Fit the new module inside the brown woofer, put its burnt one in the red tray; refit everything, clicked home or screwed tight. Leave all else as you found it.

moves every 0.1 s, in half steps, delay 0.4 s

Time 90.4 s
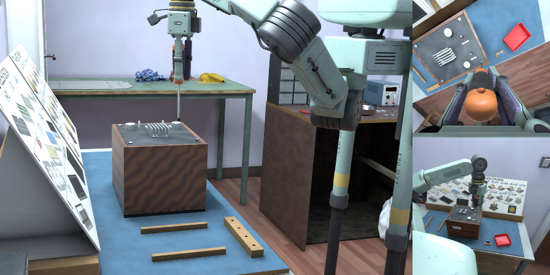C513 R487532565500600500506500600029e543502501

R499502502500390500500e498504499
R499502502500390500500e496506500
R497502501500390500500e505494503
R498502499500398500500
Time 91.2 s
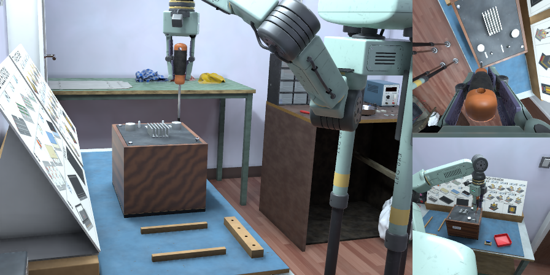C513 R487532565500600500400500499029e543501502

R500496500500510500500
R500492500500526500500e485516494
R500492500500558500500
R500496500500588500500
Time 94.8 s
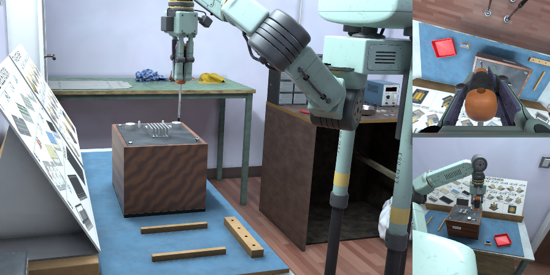C513 R486532565500600500559500419029e539507501

R500502500500390500500e498502499
R502502501500392500500e497506496
R502502501500390500500e501502498
R502502501500388500500e503500499
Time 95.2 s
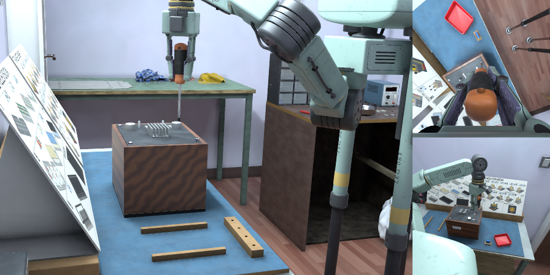C513 R486532565500600500599500489029e543502502

R500502500500390500500e498502499
R500502500500388500500e498504499
R500502500500390500500e500500500
R502502501500390500500e503498499
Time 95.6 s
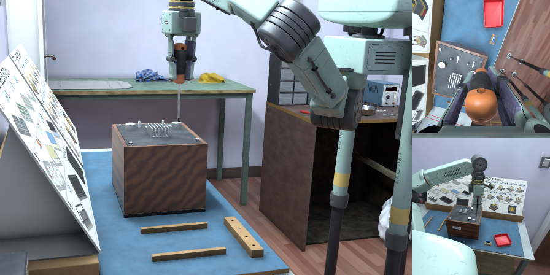C513 R487532565500600500576500565029e543502501

R500502500500390500500e498502499
R499502502500388500500e496504500
R499502502500390500500e499500502
R499502502500390500500e502498501
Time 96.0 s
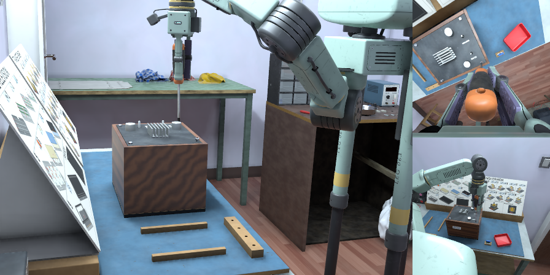C513 R487532565500600500505500600029e543502501

R499502502500388500500e498504499
R499502502500390500500e496504500
R499502502500388500500e504494502
R498502499500398500500
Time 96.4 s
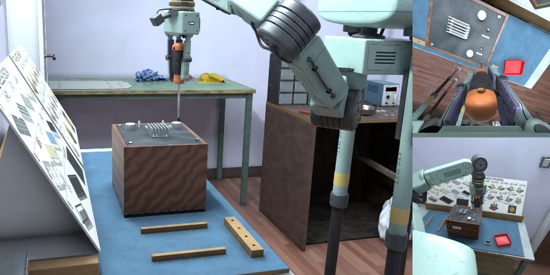C513 R487532565500600500424500565029e543502502

R500502500500432500500
R500502500
hold
hold
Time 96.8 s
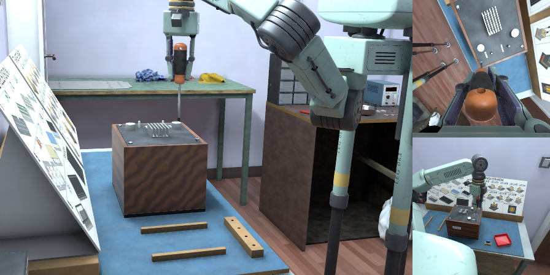C513 R487532565500600500400500500029e543501502

R500496500500510500500
R500492500500526500500
R500492500500558500500e474530493
R500496500500588500500e463546490
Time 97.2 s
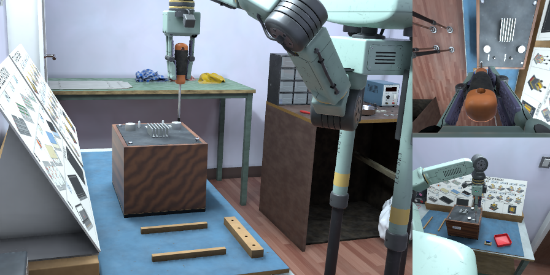C513 R487532565500600500405500470029e546498503

R500498500500604500500
R500500500500604500500
R500500500500604500500e479526498
R501500498500606500500
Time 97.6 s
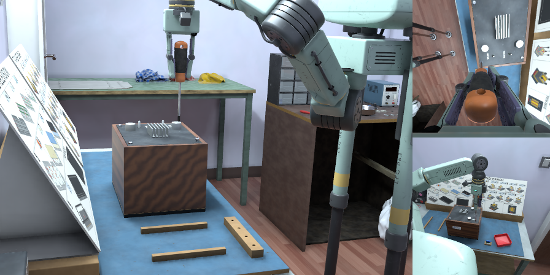C513 R487530565500600500400500490029e544500502

R501498498500604500500e487516500
R500500500500608500500e494508499
R500500500500604500500e500498500
R500500500500606500500e500500500
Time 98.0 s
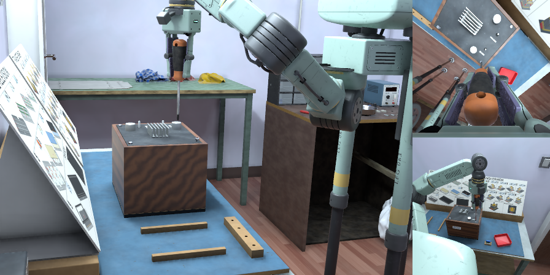C513 R487530565500600500428500569028e536511501

R501500498500606500500e502498501
R501498498500606500500e502498501
R498498499500608500500e502498501
R498500499500606500500e500500500
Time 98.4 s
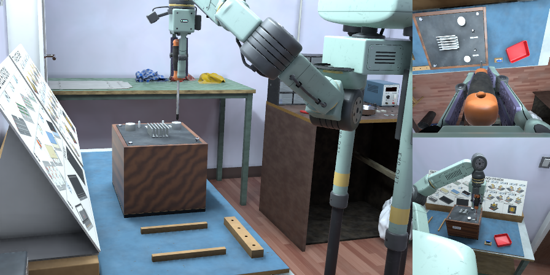C513 R487530565500600500498500600028e535512501

R498500499500606500500e500500500
R500500500500606500500e500500500
R499500502500604500500e500500500
R499500502500604500500e500498500
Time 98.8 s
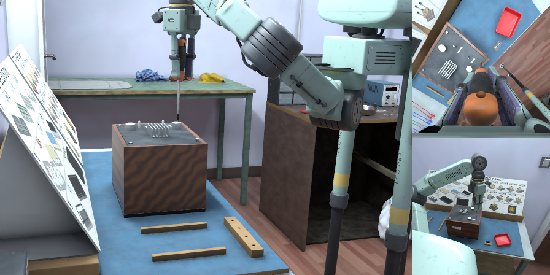C513 R487530564500600500561500579028e535511501

R500500500500606500500e500498500
R500498500500606500500e500500500
R498498499500604500500e499500502
R497500501500604500500e499500502
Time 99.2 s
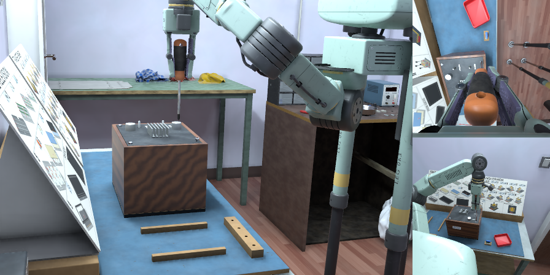C513 R487530565500600500599500513028e535512501

R499500502500604500500e499498502
R501500503500604500500e500500500
R502506501500578500500e498504499
R500510500500542500500
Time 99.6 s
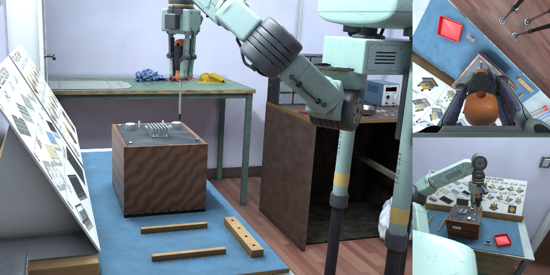C513 R486530565500600500579500439028e535511501

R498506499500478500500e513486497
R500502500500422500500
R503500499500394500500
R501500498500390500500e532464503
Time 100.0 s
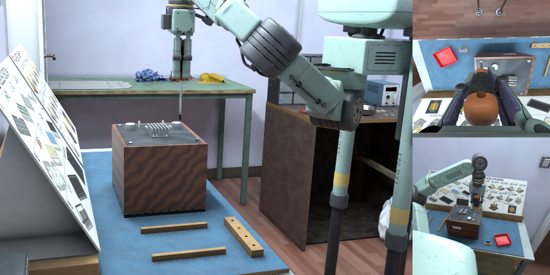C513 R486531565500600500521500402028e535512501

R501498498500388500500
R501498498500390500500e514484503
R500498500500388500500e504496500
R500500500502390501500e501502498
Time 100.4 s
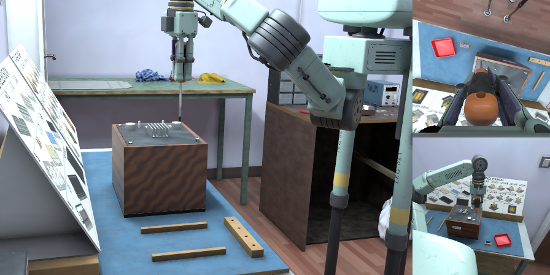C513 R486532565500600500559500419028e539506501

R500500500500388500500e501502498
R502500501500390500500e496504498
R502500501500388500500e501500498
R502500501500388500500e503498499
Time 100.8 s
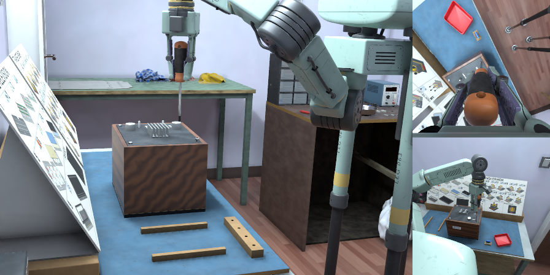C513 R486532565500600500599500487028e543502502

R502498501500388500500e500502500
R500498500500390500500e498502499
R500500500500388500500e500498500
R500500500500388500500e502496501
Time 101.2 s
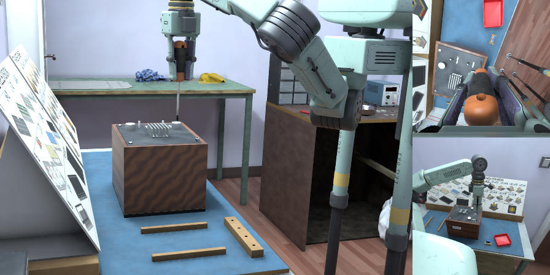C513 R487532565500600500577500564028e543502501

R502500501500390500500e499502502
R500498500500390500500e497504501
R499498502500390500500e499498502
R499500502500390500500e501494503
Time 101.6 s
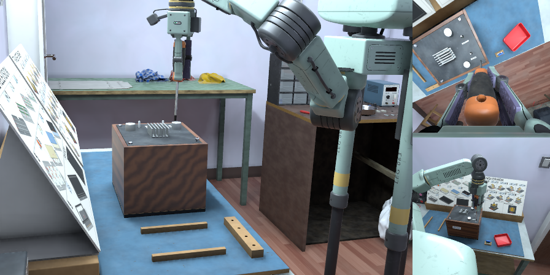C513 R487532565500600500505500600028e543502501

R499500502500386500500e497500501
R500500500500388500500e496504500
R500500500500388500500e505492503
R500500500500396500500
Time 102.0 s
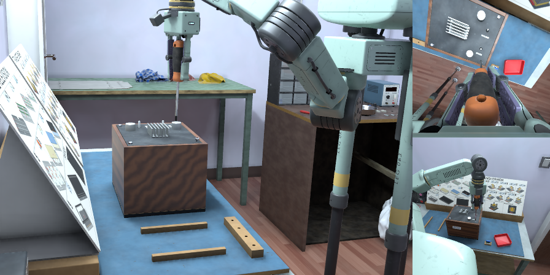C513 R487532565500600500432500573028e543502501

R500498500500434500500
R500498500500474500500
hold
hold
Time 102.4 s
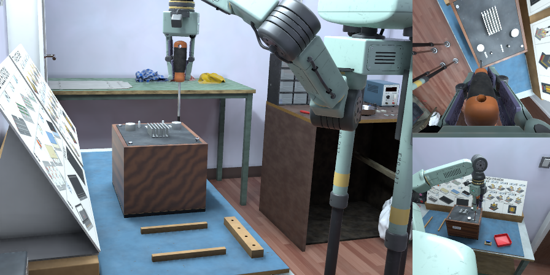C513 R487532565500600500400500499028e543501502

R500492500
R500484500500504500500
R500482500500522500500e486510502
R500484500500548500500
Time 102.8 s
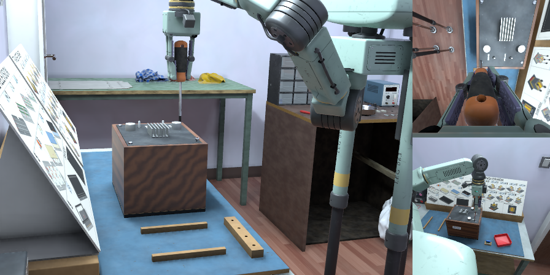C513 R487532565500600500405500470028e547497503

R500486500500576500500
R501488498500598500500
R502494501500608500500
R500498500500612500500e465538498
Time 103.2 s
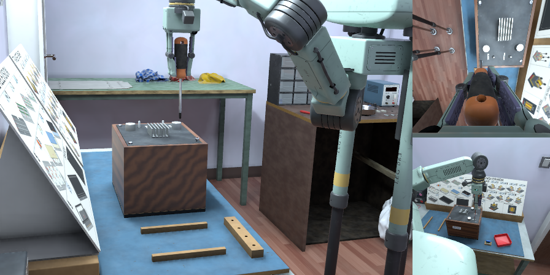C513 R487529565500600500403500477028e545498503

R501500503500612500500e479520501
R503500504500610500500e495504502
R503500504500610500500e499498502
R501500503500610500500e499498502
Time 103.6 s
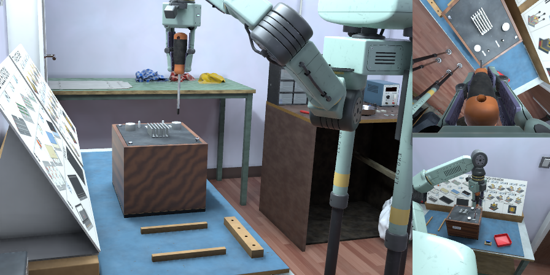C513 R487527565500600501414499551028e537508502

R501500503500610500500e499498502
R503500504500610500500e499498502
R501498503500610500500e499498502
R501498503500612500500e499498502
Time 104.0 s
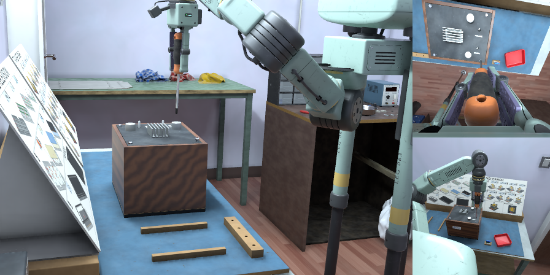C513 R487527566500600501478500598028e536508502

R500500500500608500500e502498501
R500500500500612500500e502498501
R498500499500612500500e500500500
R498498499500612500500e500500500
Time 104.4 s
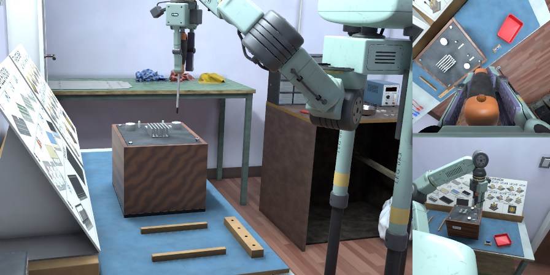C513 R487527566500600500548500588028e535508503

R499500497500610500500e503500499
R497500496500608500500e503500499
R498500495500612500500e501500498
R498498495500610500500e501500498
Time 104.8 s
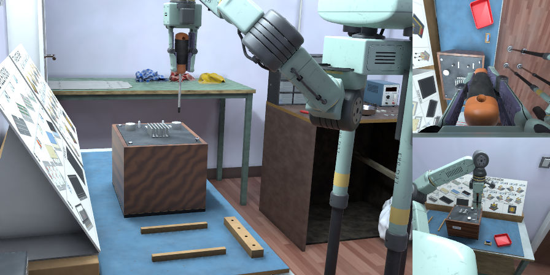C513 R487527566500600500597500526028e536508503

R499500497500608500500e501500498
R499500497500610500500e501500498
R499502497500612500500e501502498
R499502497500612500500e501504498
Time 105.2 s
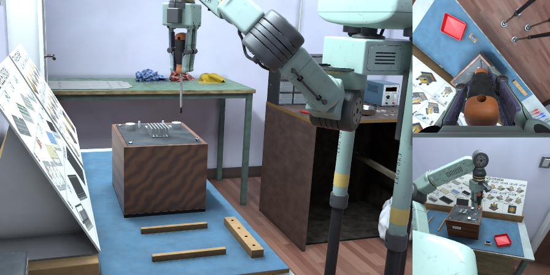C513 R487527565500600499585500447028e536508503

R498504499500612500500e498504499
R500502500500602500500e498502499
R502502501500566500500
hold
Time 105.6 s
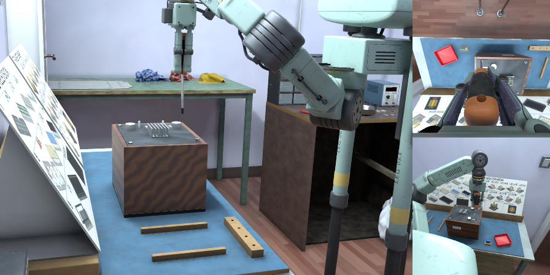C513 R487527565499600500521500402028e536508502

hold
hold
R500482500e510478507
R501466494e520464510
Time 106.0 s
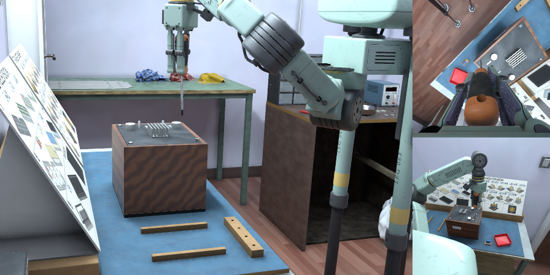C513 R487528565499600500453500412028e535510502

R510474472500494500500e533474492
R521492446500488500500e549492471
R529500418500482500500e568500456
R537502402498478499500e580504454
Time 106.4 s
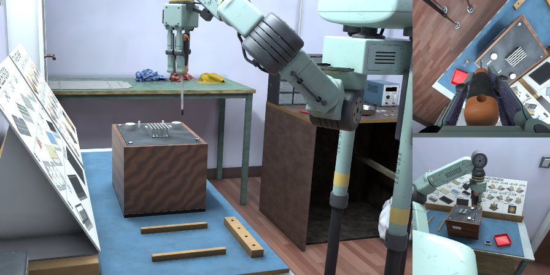C513 R487527565500600500453500412028e536508502

R540504397498476499500e586506456
R539508394501476498500e587506462
R539512394501476498500e587510466
R539516394498474499500e583514471
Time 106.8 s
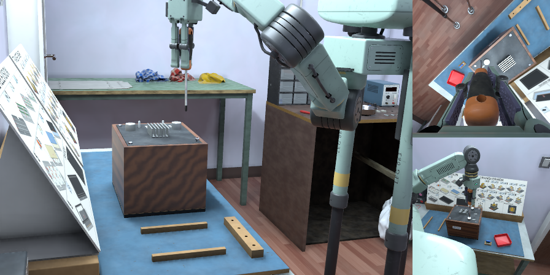C513 R490523554499600500460500408028e546505497

R538522400498476499500e578518475
R537528398498476499500e575522478
R537536398498476499500e569530479
R537542402498474499500e564536481
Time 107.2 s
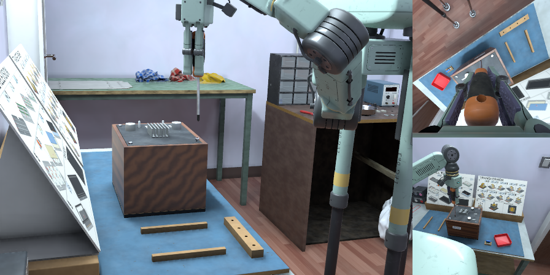C513 R498525531500600501477501403028e565507488

R532554411498476499500e562534485
R529566418500476500500e565516496
R525578430500476500500e562516498
R524588440500476500500e550532494
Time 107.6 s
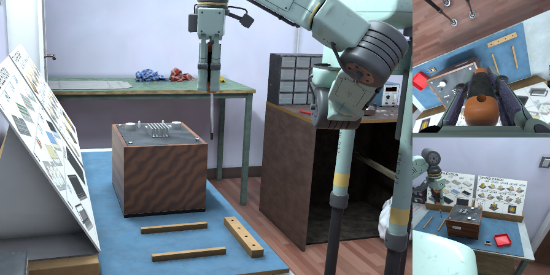C513 R506531509500600500495500400028e581512482

R517594459500478500500
R507588477498480499500
R503568490498484499500
R502544496
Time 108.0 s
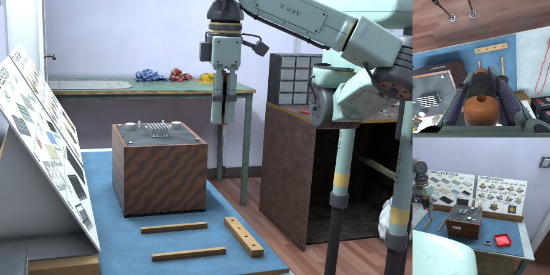C513 R512545491500600500513500401028e595518480

R500522500499496502500
R500506500
R500500500500500500500
R500498500
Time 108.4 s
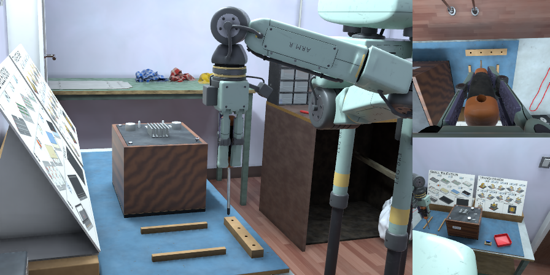C513 R514565485501600500529500404028e601528478

R502498501
R515500506500500504500
R531504509498500508500
R539506511498500508500
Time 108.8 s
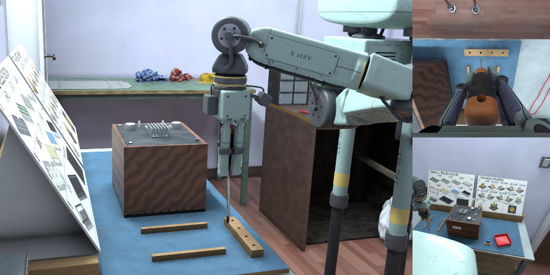C513 R515567485500600500529499404028e602528478

R535508511498500508500
R519508507
R508506502
R501514498
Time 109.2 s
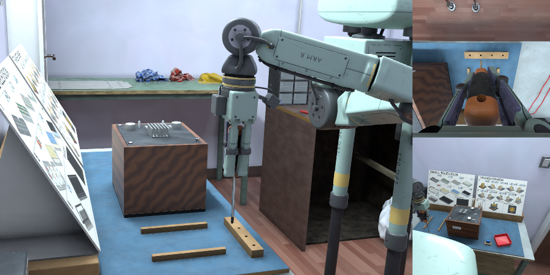C513 R519567486496600498529500404028e606530478

R500524500
R500518500
R500508500
R500500500
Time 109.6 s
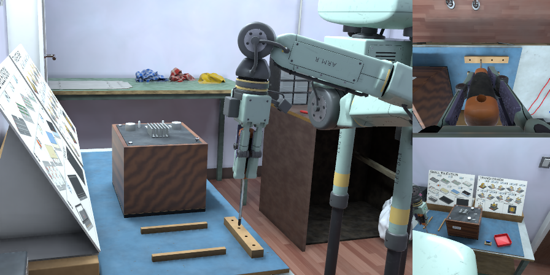C513 R523569487494600498529500404028e613532479

hold
R500500500
R500506500
R500512500
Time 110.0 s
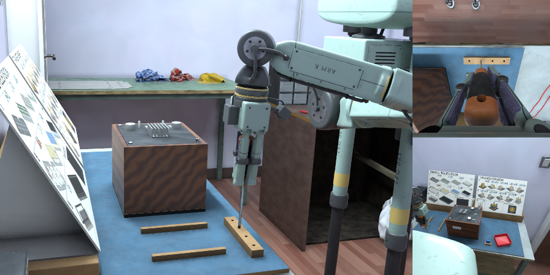C513 R523572487494600498529500404028e613534479

R500510500
hold
hold
R500500500500500500511
hold
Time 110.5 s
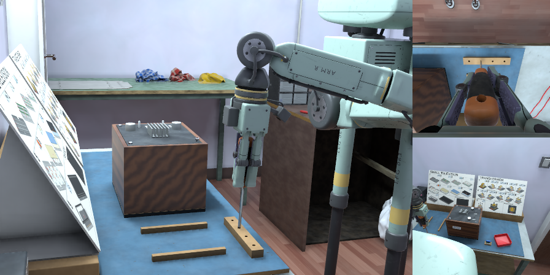C513 R523573487494600498529500404028e613535479

hold
hold
hold
hold
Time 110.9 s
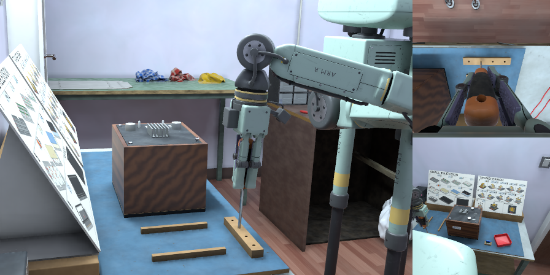C513 R523574487493600498529500404032e614535479

R502496501502500496500
R502490501504500488500
R501488503505500487500
hold
hold
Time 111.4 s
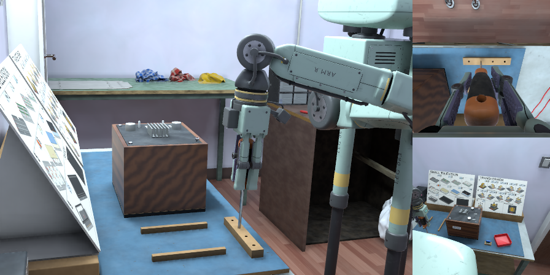C513 R523574487494600498529500404040e614535479

hold
R500500500500500500460
hold
hold
